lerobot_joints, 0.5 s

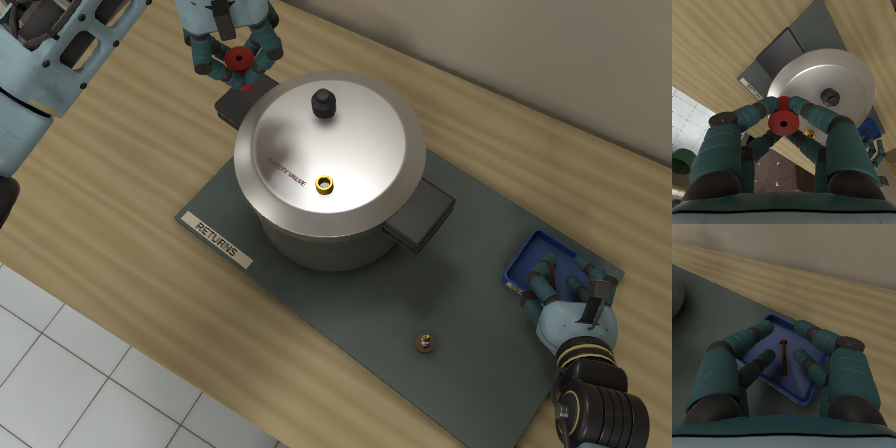R joints 33 22 -41 61 -133 18 -101, 689 -153 63, 80 36 -49, 41 -91 0, 20, tips 19 -18 131, 19 18 131, -19 18 131, -19 -18 131. L joints 80 17 -42 39 47 -108 144, 635 262 290, 0 0 -100, 68 -73 0, 8, tips 19 12 130, 19 -13 130, -19 -6 131, -19 8 130. Torso joints 794. Base. Camera 344 -61 807, 32 24 -92, 52 -86 -5
{"right_j1.pos": 33.1, "right_j2.pos": 21.9, "right_j3.pos": -41.0, "right_j4.pos": 60.9, "right_j5.pos": -133.0, "right_j6.pos": 17.8, "right_j7.pos": -100.9, "right_grip.pos": 18, "right_thumb_x.pos": 18.6, "right_thumb_y.pos": -18.1, "right_thumb_z.pos": 130.7, "right_index_x.pos": 18.6, "right_index_y.pos": 18.2, "right_index_z.pos": 130.8, "right_middle_x.pos": -18.6, "right_middle_y.pos": 18.1, "right_middle_z.pos": 131.0, "right_ring_x.pos": -18.6, "right_ring_y.pos": -17.9, "right_ring_z.pos": 130.6, "left_j1.pos": 80.1, "left_j2.pos": 16.9, "left_j3.pos": -42.4, "left_j4.pos": 39.1, "left_j5.pos": 47.5, "left_j6.pos": -107.9, "left_j7.pos": 144.0, "left_grip.pos": 7, "left_thumb_x.pos": 18.9, "left_thumb_y.pos": 11.7, "left_thumb_z.pos": 130.2, "left_index_x.pos": 18.6, "left_index_y.pos": -12.8, "left_index_z.pos": 130.1, "left_middle_x.pos": -18.6, "left_middle_y.pos": -6.4, "left_middle_z.pos": 131.0, "left_ring_x.pos": -18.6, "left_ring_y.pos": 7.8, "left_ring_z.pos": 129.6, "t1.pos": 793.5, "forward.pos": 0.0, "left.pos": 0.0, "turn_left.pos": 0.0}

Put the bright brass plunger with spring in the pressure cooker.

{"right_j1.pos": 28.7, "right_j2.pos": 28.2, "right_j3.pos": -35.4, "right_j4.pos": 82.2, "right_j5.pos": -138.6, "right_j6.pos": 34.7, "right_j7.pos": -94.5, "right_grip.pos": 18, "right_thumb_x.pos": 18.6, "right_thumb_y.pos": -18.1, "right_thumb_z.pos": 130.7, "right_index_x.pos": 18.6, "right_index_y.pos": 18.5, "right_index_z.pos": 130.9, "right_middle_x.pos": -18.6, "right_middle_y.pos": 18.0, "right_middle_z.pos": 131.0, "right_ring_x.pos": -18.6, "right_ring_y.pos": -17.6, "right_ring_z.pos": 130.6, "left_j1.pos": 80.2, "left_j2.pos": 16.9, "left_j3.pos": -42.4, "left_j4.pos": 39.1, "left_j5.pos": 47.5, "left_j6.pos": -107.9, "left_j7.pos": 144.0, "left_grip.pos": 0, "left_thumb_x.pos": 17.8, "left_thumb_y.pos": 3.0, "left_thumb_z.pos": 126.4, "left_index_x.pos": 22.6, "left_index_y.pos": -0.8, "left_index_z.pos": 125.1, "left_middle_x.pos": -16.6, "left_middle_y.pos": 1.7, "left_middle_z.pos": 126.8, "left_ring_x.pos": -15.6, "left_ring_y.pos": 2.7, "left_ring_z.pos": 127.5, "t1.pos": 793.1, "forward.pos": 0.0, "left.pos": 0.0, "turn_left.pos": 0.0}
